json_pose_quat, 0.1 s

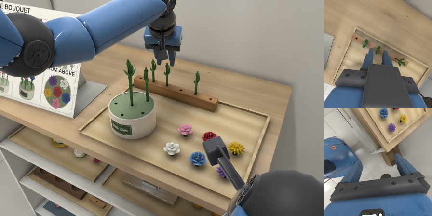R 331 -196 985, 45 19 -88, 84 -42 34, 94. L 714 148 985, 39 14 -91, 33 -94 0, 28. Base. Camera 90 -211 1375, 67 40 -62, 51 -86 -1
{"right": {"position": [0.331, -0.196, 0.985], "rotation": [0.046, 0.806, 0.537, 0.245], "gripper": 0.094}, "left": {"position": [0.714, 0.148, 0.985], "rotation": [0.037, -0.964, -0.163, -0.208], "gripper": 0.028}, "base": [0.000, 0.000, 0.000]}

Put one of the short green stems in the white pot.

{"right": {"position": [0.332, -0.196, 0.985]}, "left": {"position": [0.721, 0.150, 0.970], "gripper": 0.025}}
